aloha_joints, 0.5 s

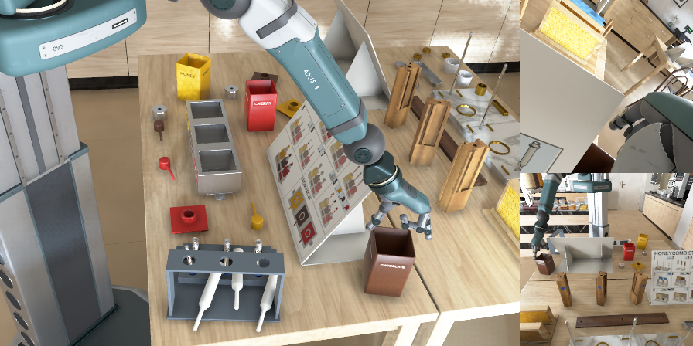R joints -25 89 52 3 -1, 693 316 962, 0 -1 -100, 90 44 0, 72, tips 15 -12 123, 16 106 124, 6 44 75. Torso joints 967. Base. Camera 865 -493 1723, -42 65 -64, 81 59 7
[-0.442, 1.549, 0.903, 0.045, -0.012, 0.75, 0.015, -0.012, 0.123, 0.016, 0.106, 0.124, 0.006, 0.044, 0.075, 0.967, 0.000, 0.000, 0.000]

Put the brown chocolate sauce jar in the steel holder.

[-0.434, 1.556, 0.893, 0.045, 0.013, 0.75, 0.015, -0.012, 0.123, 0.016, 0.106, 0.124, 0.006, 0.043, 0.075, 0.966, 0.000, 0.000, 0.000]
